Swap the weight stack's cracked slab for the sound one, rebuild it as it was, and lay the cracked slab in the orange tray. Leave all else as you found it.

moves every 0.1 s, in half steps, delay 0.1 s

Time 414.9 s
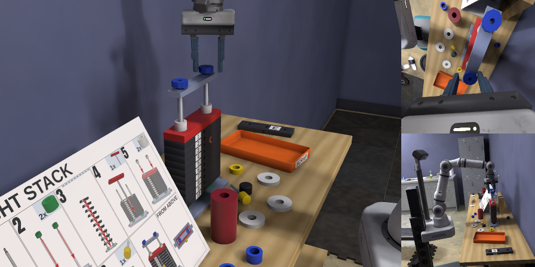C523 R501563489500600500404500527043e583497445

R504500500500622500500
R504500500500622500500
R504500498500622500500
R504498498500622500500
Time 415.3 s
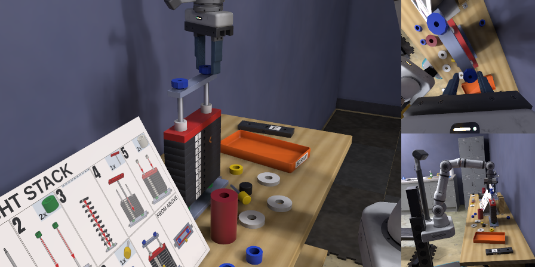C523 R502563489500600500456500590043e584497445

R502498499500620500500
R502498499500610500500
R500500500500572500500
hold
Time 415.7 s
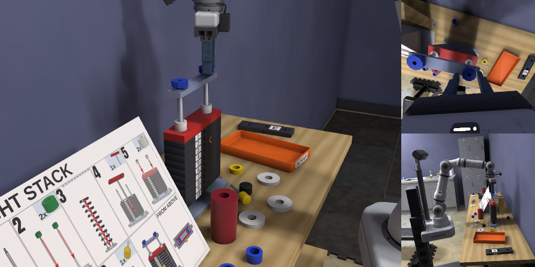C523 R502563489500600500525500597042e584497445

hold
hold
R500500500500498500460
R500500500500498500460
R500500500500496500460
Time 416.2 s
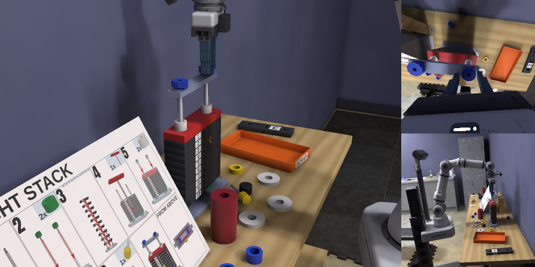C523 R502563489500600500526500596042e584497445

R500500500500486500500
R499500498500450500466
R500500496500410500500
R499500494500386500500
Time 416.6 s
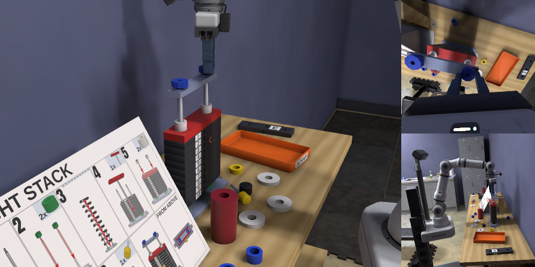C523 R502563490500600500505500600032e584497445

R498500492500380500500
R499498489499378498500
R501496488499376498500
R502496486496376497500
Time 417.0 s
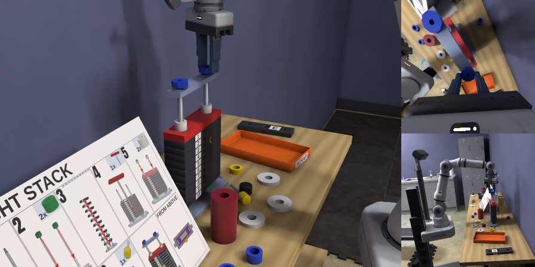C523 R502563491499600502424498565032e584497445

R503494485496376497500
R505494484496376497500
R507494483498376496500
R511494481498376496500
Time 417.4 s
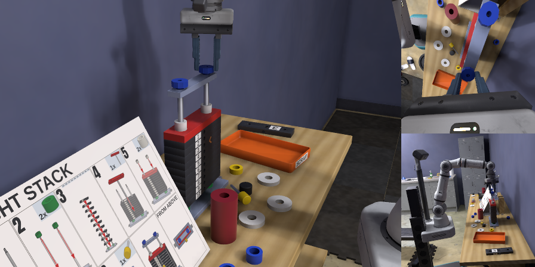C523 R500563491499600502401499487031e583497445

R513494482497376495500
R514494484497376495500
R517494485497376495500
R518494486499378494500
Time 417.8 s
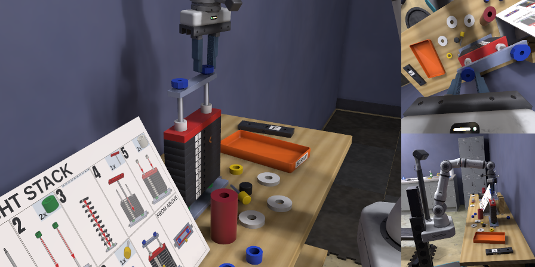C523 R500563491497600501435499424031e584497445

R520494487499378494500
R521494489501378493500
R520494492501378493500
R521494494503378492500
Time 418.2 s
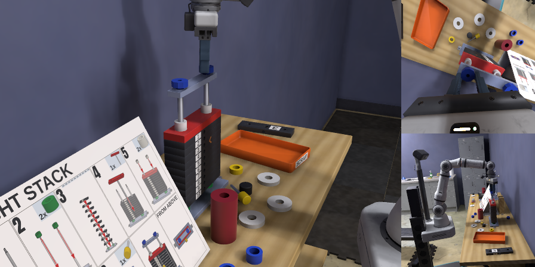C523 R499563490497600500522500403031e583497445

R521494496504378494500
R521494496504376494500
R520494499503378496500
R518494500503378496500
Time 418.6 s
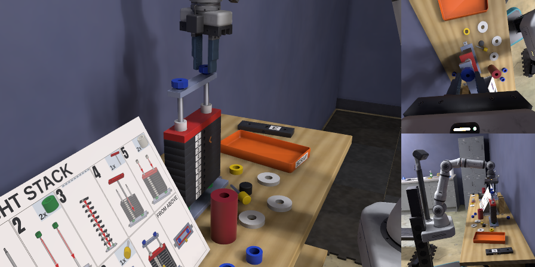C523 R500563489498600499588501452031e583497445

R516494501503378496500
R514494502503378496500
R513494503503378496500
R510494502503380496500
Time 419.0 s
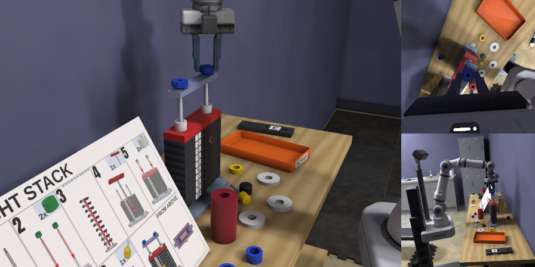C523 R501563489499600499595501532031e584497445

R508494503503388496500
R507494501502426499500
R504494500502468499500
hold
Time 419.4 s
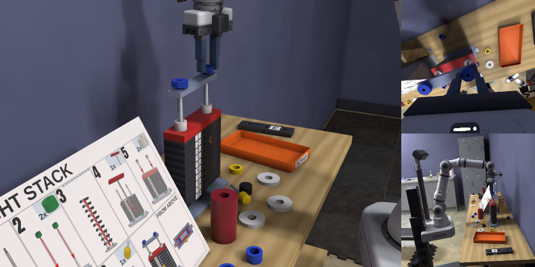C523 R501563489499600499566501575031e584497445

hold
R502498499500500500500
hold
hold
hold
R500500500
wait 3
R502498499502500499511
R504496500502502499500
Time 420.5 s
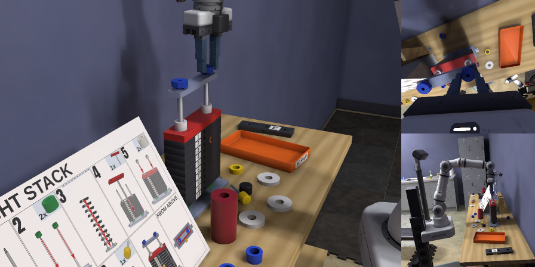C523 R501563489499600499566501575031e583497445

R504496500502506499500
R502496499500514500500
R500500500500550500500
R500500500500588500500
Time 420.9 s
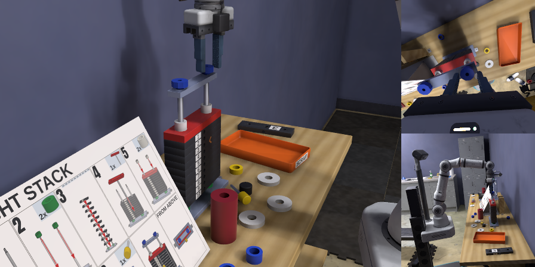C523 R502562489500600500576500565042e584497445

R500500500500612500500
R500500500500618500500
R500500500500620500500
R500500500500622500500
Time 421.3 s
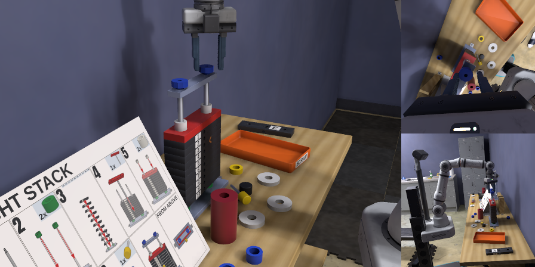C523 R502563489500600500600500492043e584497445

R503500501500622500500
R503500501500622500500
R503500501500620500500
R504500500500620500500
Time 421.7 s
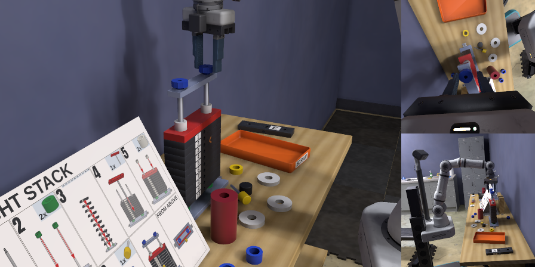C523 R502563489500600500561500421043e584497445

R504500500500622500500
R502500499500622500500
R500500500500622500500
R500500500500622500500
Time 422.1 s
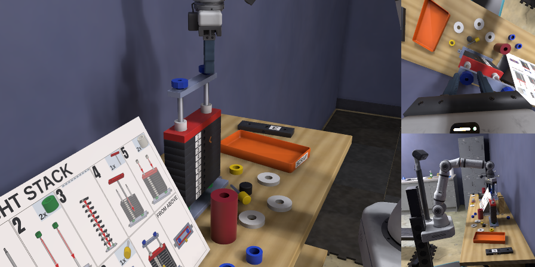C523 R502563489500600500493500400042e584497445

R500500500500622500500
R500500500500620500500
R500500500501620502500
R500500500501620502500
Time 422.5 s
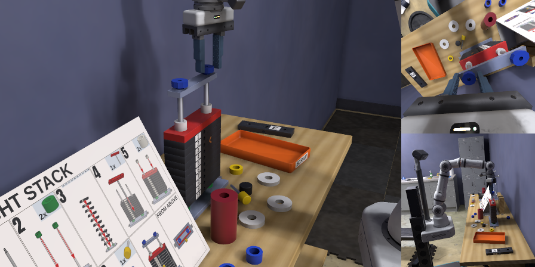C523 R502563489500600500415500447042e584497445

R500500500501622502500
R500500500498622501500
R501500502500622500500
R504500503500620500500
